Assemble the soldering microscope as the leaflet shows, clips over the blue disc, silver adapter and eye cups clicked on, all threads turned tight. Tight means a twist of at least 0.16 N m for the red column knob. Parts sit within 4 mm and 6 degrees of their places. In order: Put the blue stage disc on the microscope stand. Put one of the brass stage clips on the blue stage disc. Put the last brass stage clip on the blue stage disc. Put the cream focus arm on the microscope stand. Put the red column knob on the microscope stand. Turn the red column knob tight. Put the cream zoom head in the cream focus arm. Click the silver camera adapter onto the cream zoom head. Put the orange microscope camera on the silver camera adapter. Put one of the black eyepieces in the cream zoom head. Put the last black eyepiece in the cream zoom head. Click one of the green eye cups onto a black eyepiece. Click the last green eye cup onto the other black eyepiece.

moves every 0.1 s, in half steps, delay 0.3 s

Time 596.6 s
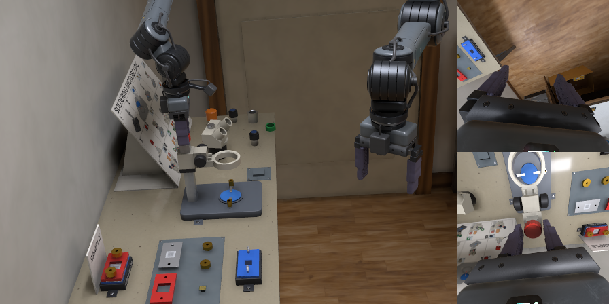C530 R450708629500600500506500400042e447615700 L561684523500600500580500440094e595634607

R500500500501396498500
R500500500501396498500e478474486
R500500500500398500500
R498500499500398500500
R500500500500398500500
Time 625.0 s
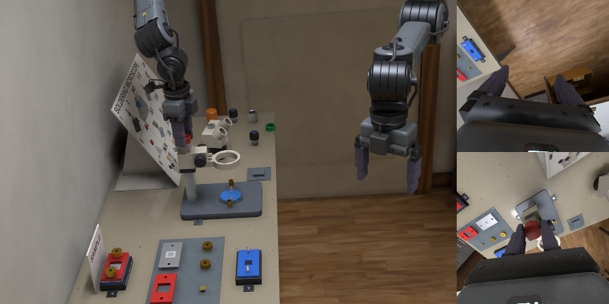C530 R450709629500600500545500589033e435600691 L560684523500600500580500440094e595634607

R501500498500610500500
R500500500500606500500
R500500500500572500500
R500500500500528500500
hold
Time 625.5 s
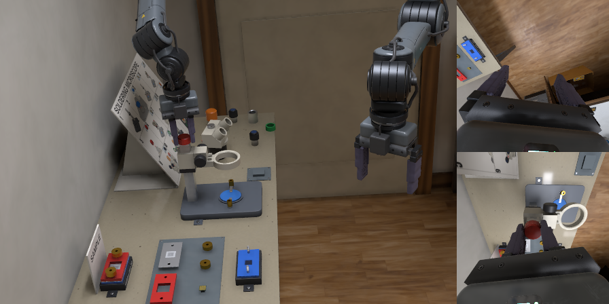C530 R450709629500600500599500517033e439607695 L560684524500600500580500440094e595634607

R500500500500502500500
hold
hold
R500500500500518500500
R500500500500538500500
R500500500500546500500
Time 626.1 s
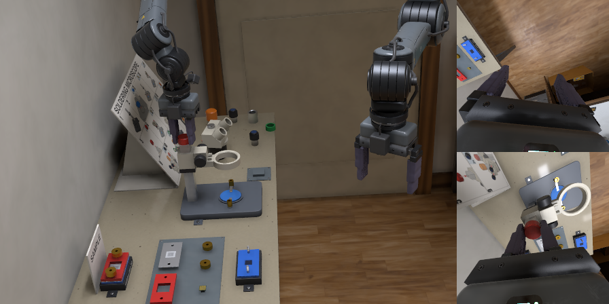C530 R450709629500600500597500475033e441609696 L560684523500600500580500440094e595634607

R500500500500548500500
R501500498500550500500
R501500498500552500500
R500500500500550500500
R502500501500548500500e505506503
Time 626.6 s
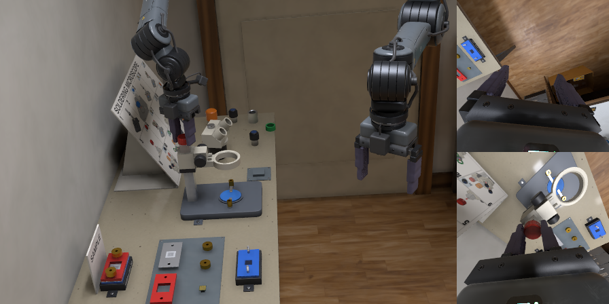C530 R450709629500600500583500444034e442611697 L560684523500600500580500440094e595634607

R503500502500552500500
R503500499500552500500
R503500499500536500500
R501500498500516500500
hold
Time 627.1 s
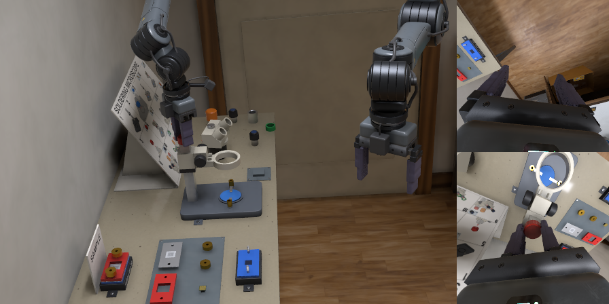C530 R450709629499600500550500413034e444613699 L560684523500600500580500440094e595634607

hold
R500502500500502500510
hold
hold
hold
R500500500
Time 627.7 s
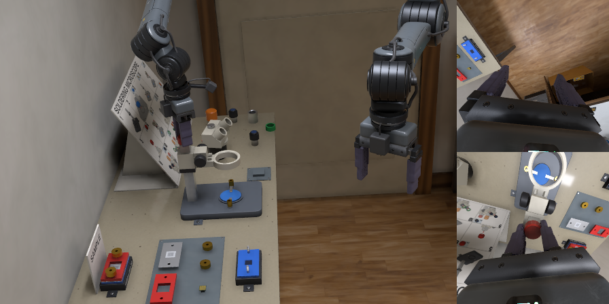C530 R450709629499600500540500409033e446614699 L560684524500600500580500440094e595634607

hold
hold
R500500500500500500484
hold
hold
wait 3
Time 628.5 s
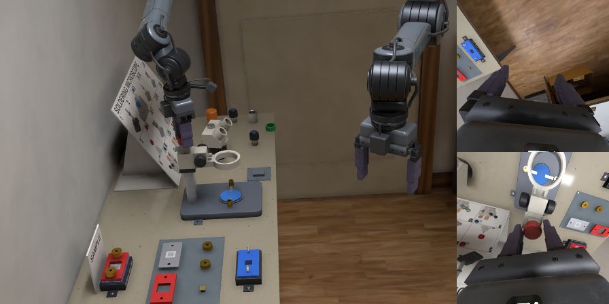C530 R450710629499600500540500408043e446614699 L560684523500600500580500440094e595634607

R501500498500508500500
R501500498500526500491
R501500498498542499500
R501500498498548499500
R503500499500552500500
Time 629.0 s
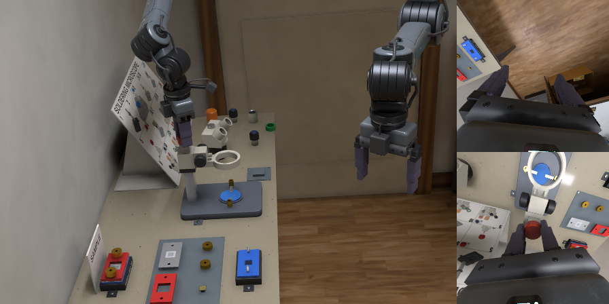C530 R450710629499600500538501407033e446614699 L560684524500600500580500440094e595634607

R503500499500556500500
R501500498500546500500
R501500498500526500500
hold
hold
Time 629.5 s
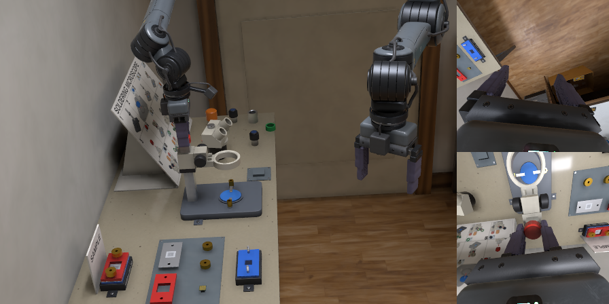C530 R450710629500600500502500400034e449617700 L560684524500600500580500440094e595634607

R498500499500502500510
hold
hold
hold
R500502500
hold
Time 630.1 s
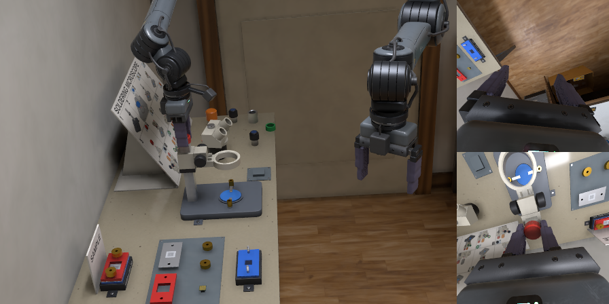C530 R450710629500600500486500401033e450618700 L561684524500600500580500440094e595634607

hold
hold
R504456509500494500529e484486512
R507418524500484500500e482482529
R508422555500466500500e474472552
